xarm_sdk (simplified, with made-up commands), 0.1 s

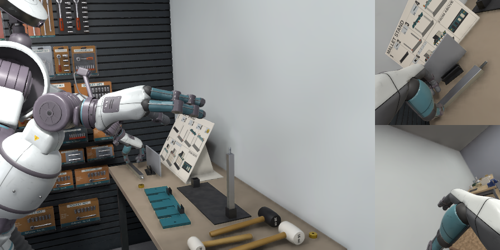R 397 -667 532, 94 9 -34, 21 -92 34, 119, tips 21 -14 152, 30 130 154, 6 130 155. L 563 539 63, -1 37 -93, -100 -4 0, 34, tips 21 -31 153, 30 -85 155, 6 -86 154. Base. Camera 114 -1455 693, 35 91 -22, 93 -37 -4
right.set_servo_cartesian([397.2, -667.4, 532.3, 134.4, -61.3, 54.7])
right.set_gripper_position(850)
right.move_thumb(21.3, -13.5, 151.9)
right.move_index(29.9, 129.6, 153.6)
right.move_middle(5.7, 130.2, 154.5)
left.set_servo_cartesian([563.0, 538.8, 63.4, -179.9, 22.0, -87.9])
left.set_gripper_position(240)
left.move_thumb(21.1, -31.3, 152.7)
left.move_index(30.3, -84.8, 154.6)
left.move_middle(6.0, -85.6, 154.3)
base.move(0.0, 0.0, 0.0)

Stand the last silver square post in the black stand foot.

right.set_servo_cartesian([397.4, -667.2, 532.4, 134.4, -61.3, 54.7])
left.set_servo_cartesian([563.2, 539.9, 43.3, -180.0, 21.3, -87.5])
left.set_gripper_position(239)
left.move_thumb(21.3, -31.3, 152.7)
left.move_index(29.9, -84.9, 154.6)
left.move_middle(6.1, -85.0, 154.3)
base.move(0.0, -0.1, 0.0)
